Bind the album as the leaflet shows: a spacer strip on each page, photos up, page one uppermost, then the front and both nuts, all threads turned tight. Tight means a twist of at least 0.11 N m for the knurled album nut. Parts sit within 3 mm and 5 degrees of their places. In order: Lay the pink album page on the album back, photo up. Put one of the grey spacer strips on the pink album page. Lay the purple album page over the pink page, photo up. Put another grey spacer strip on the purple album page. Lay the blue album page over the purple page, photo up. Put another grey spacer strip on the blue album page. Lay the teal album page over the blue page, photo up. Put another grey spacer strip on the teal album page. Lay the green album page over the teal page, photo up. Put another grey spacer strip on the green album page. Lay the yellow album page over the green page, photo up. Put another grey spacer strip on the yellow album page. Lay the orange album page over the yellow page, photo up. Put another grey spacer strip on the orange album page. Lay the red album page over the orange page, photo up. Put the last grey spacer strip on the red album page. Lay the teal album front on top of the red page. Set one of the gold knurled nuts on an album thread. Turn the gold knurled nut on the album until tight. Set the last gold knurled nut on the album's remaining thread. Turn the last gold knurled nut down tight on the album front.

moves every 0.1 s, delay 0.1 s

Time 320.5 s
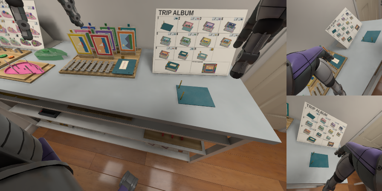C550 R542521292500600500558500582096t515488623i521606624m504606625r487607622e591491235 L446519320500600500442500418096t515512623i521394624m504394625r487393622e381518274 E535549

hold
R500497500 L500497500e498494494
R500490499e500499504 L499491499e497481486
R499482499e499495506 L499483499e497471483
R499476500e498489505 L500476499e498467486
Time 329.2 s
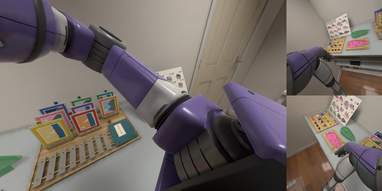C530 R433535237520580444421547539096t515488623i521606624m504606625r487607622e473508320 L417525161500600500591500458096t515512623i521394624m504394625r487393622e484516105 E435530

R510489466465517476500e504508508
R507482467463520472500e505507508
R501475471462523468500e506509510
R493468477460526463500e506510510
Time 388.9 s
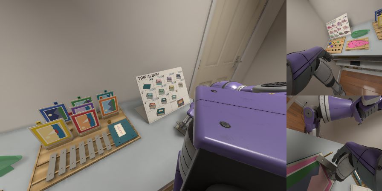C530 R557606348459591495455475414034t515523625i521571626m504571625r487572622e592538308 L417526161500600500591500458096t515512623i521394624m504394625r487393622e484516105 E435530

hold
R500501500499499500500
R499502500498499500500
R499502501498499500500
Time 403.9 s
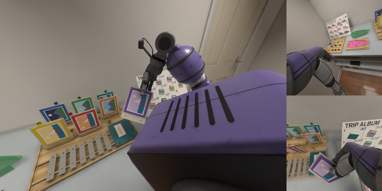C530 R500556350467580450492550586000t515536624i521552626m504551626r488550622e569555330 L417526161500600500591500458096t515512623i521394624m504394625r487393622e483517105 E435530

R566521505484514504500e541504456
R565522506483514504500e539493456
R566523508483514504500t501518493m500497498e536482457
R566523508483514504500e530472462
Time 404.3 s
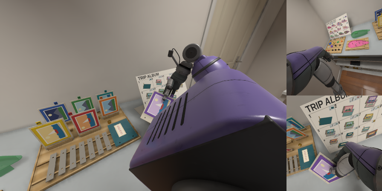C530 R527564352451564441504570572000t515536624i521552626m504551626r488550622e586558312 L417526161500600500591500458096t515512623i521394624m504394625r487393622e483517105 E435530

R566523509483515504500e521470473
R565522510484515504500e510480488
R565523509484514503500e502491500 Le503497501
R562525508484513503500
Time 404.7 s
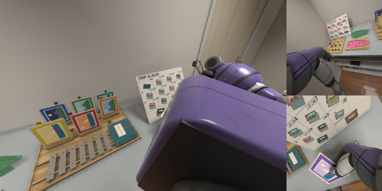C530 R555573356434544439512586550000t515537624i521552626m504551625r488550622e596547300 L417526161500600500591500458096t515512623i521394624m504394625r487393622e483517105 E435530

R553529507486512503500
R540531505489509502500
R520528503494504501500e491501515
R505522501e496499507
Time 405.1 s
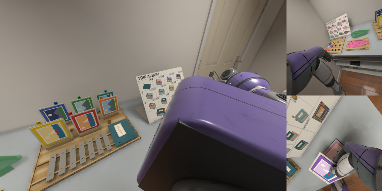C530 R579584359421528445514595528000t515537624i521552626m503551625r488550622e592547307 L417526161500600500591500458096t515512623i521394624m504394625r487393622e484516105 E435530

R500511500500500499500
Rt500517494
hold
hold
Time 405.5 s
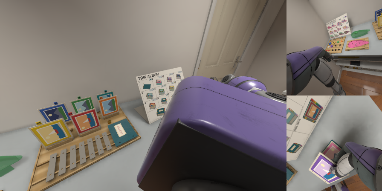C530 R580590359421527446515595526000t515537624i521552626m503551625r488550622e591547309 L417526161500600500591500458096t515512623i521394624m504394625r487393622e484516105 E435530

R501502501500501498500
R501503501500502497500
R501504501500503496500
R501504501500503496500
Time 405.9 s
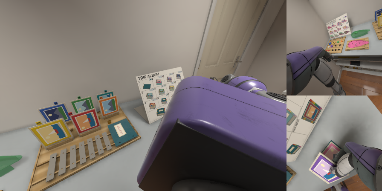C530 R580591359421529447517595526000t515537624i521552626m503551625r488550622e592547308 L417526161500600500591500458096t515512623i521394624m504394625r487393622e484516105 E435530

R501504500
R501505500
R500505500
R500504500
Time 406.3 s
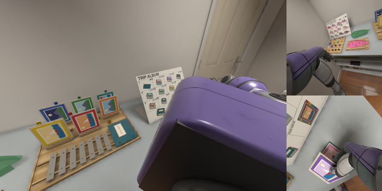C530 R581593360420532449521594526000t515537624i521552626m503551625r488550622e592547307 L417526161500600500591500458096t515512623i521394624m504394625r487393622e484516105 E435530

R500504500
R500504500
R500505500
R500505499
